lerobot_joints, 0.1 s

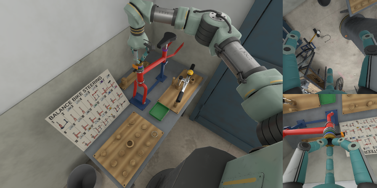R joints 95 47 -91 65 -126 114 114, 589 -403 390, 0 0 -100, 68 73 0, 14, tips 0 -15 147, 13 7 147, -13 7 147. L joints 135 58 -106 102 -114 137 -98, 408 349 594, 0 0 -100, 0 -100 0, 142, tips 0 82 147, 71 -41 147, -71 -41 147. Torso joints 482. Base. Camera 246 47 897, 34 -45 -82, -82 -57 -3
{"right_j1.pos": 95.1, "right_j2.pos": 46.8, "right_j3.pos": -91.5, "right_j4.pos": 65.3, "right_j5.pos": -125.5, "right_j6.pos": 114.4, "right_j7.pos": 113.7, "right_grip.pos": 10, "right_thumb_x.pos": 0.0, "right_thumb_y.pos": -15.2, "right_thumb_z.pos": 146.8, "right_index_x.pos": 13.1, "right_index_y.pos": 7.0, "right_index_z.pos": 146.6, "right_middle_x.pos": -12.8, "right_middle_y.pos": 7.3, "right_middle_z.pos": 146.5, "left_j1.pos": 135.3, "left_j2.pos": 58.4, "left_j3.pos": -106.0, "left_j4.pos": 101.9, "left_j5.pos": -114.4, "left_j6.pos": 137.4, "left_j7.pos": -97.6, "left_grip.pos": 100, "left_thumb_x.pos": 0.0, "left_thumb_y.pos": 82.0, "left_thumb_z.pos": 146.6, "left_index_x.pos": 71.1, "left_index_y.pos": -41.0, "left_index_z.pos": 146.5, "left_middle_x.pos": -71.1, "left_middle_y.pos": -41.0, "left_middle_z.pos": 146.5, "t1.pos": 481.8, "forward.pos": 0.0, "left.pos": 0.0, "turn_left.pos": 0.0}

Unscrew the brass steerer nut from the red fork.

{"right_j1.pos": 93.1, "right_j2.pos": 47.0, "right_j3.pos": -87.6, "right_j4.pos": 65.6, "right_j5.pos": -128.9, "right_j6.pos": 116.4, "right_j7.pos": 140.7, "right_grip.pos": 10, "right_thumb_x.pos": 0.0, "right_thumb_y.pos": -15.4, "right_thumb_z.pos": 146.6, "right_index_x.pos": 13.4, "right_index_y.pos": 7.2, "right_index_z.pos": 146.7, "right_middle_x.pos": -13.1, "right_middle_y.pos": 7.3, "right_middle_z.pos": 146.5, "left_j1.pos": 135.3, "left_j2.pos": 58.4, "left_j3.pos": -106.0, "left_j4.pos": 101.9, "left_j5.pos": -114.4, "left_j6.pos": 137.4, "left_j7.pos": -97.6, "left_grip.pos": 100, "left_thumb_x.pos": 0.0, "left_thumb_y.pos": 82.0, "left_thumb_z.pos": 146.6, "left_index_x.pos": 71.1, "left_index_y.pos": -41.1, "left_index_z.pos": 146.5, "left_middle_x.pos": -71.1, "left_middle_y.pos": -41.0, "left_middle_z.pos": 146.5, "t1.pos": 481.8, "forward.pos": -0.1, "left.pos": -0.1, "turn_left.pos": 0.0}
